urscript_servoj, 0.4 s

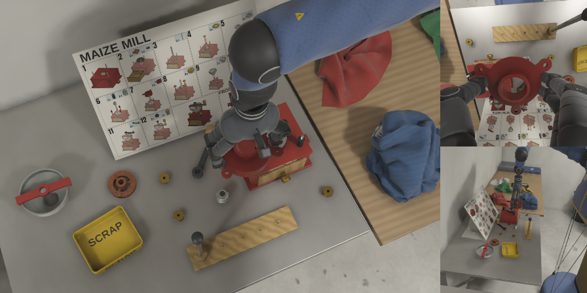R joints 109 41 -115 128 -71 5 98, 593 -184 217, -1 2 -100, 24 97 1, 90, tips 0 -58 177, 15 55 178, -15 55 178. Torso joints 772. Base. Camera 249 66 1213, 35 -19 -92, -50 -86 -1
servoj([1.9077, 0.7216, -2.0118, 2.2311, -1.2383, 0.0803, 1.7127])
rq_move(104)
set_thumb([0.000, -0.058, 0.177])
set_index([0.015, 0.055, 0.178])
set_middle([-0.015, 0.055, 0.178])
set_torso([0.772])
set_base([0.000, 0.000, 0.0000])

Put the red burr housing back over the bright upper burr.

servoj([1.9018, 0.8514, -2.0808, 2.1540, -1.2351, 0.0488, 1.5029])
rq_move(129)
set_thumb([0.000, -0.031, 0.174])
set_index([0.015, 0.033, 0.176])
set_middle([-0.015, 0.034, 0.176])
set_torso([0.771])
set_base([0.000, 0.000, 0.0002])
